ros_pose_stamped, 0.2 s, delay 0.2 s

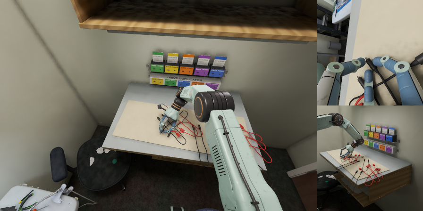R 450 252 842, -64 41 -65, 55 -35 -76, 20, tips 0 -19 146, 16 5 146, -16 6 146. Base. Head 8 50. Camera 46 220 1555, 64 9 -76, 14 -99 0
pose: {position: {x: 0.4503, y: 0.2522, z: 0.8418}, orientation: {x: -0.795, y: -0.438, z: 0.203, w: 0.368}}
gripper: {position: 0.0197}
thumb: {thumb_x: 0.0000, thumb_y: -0.0192, thumb_z: 0.1464}
index: {index_x: 0.0165, index_y: 0.0054, index_z: 0.1457}
middle: {middle_x: -0.0161, middle_y: 0.0055, middle_z: 0.1455}
base: {forward: 0.0000, left: 0.0000, turn_left: 0.000}
head: {pan: 0.141, tilt: 0.871}

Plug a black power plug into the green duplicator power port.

pose: {position: {x: 0.4494, y: 0.2531, z: 0.8384}, orientation: {x: -0.796, y: -0.437, z: 0.203, w: 0.367}}
gripper: {position: 0.0187}
thumb: {thumb_x: 0.0000, thumb_y: -0.0192, thumb_z: 0.1461}
index: {index_x: 0.0100, index_y: 0.0074, index_z: 0.1456}
middle: {middle_x: -0.0106, middle_y: 0.0075, middle_z: 0.1456}
base: {forward: 0.0000, left: 0.0001, turn_left: 0.000}
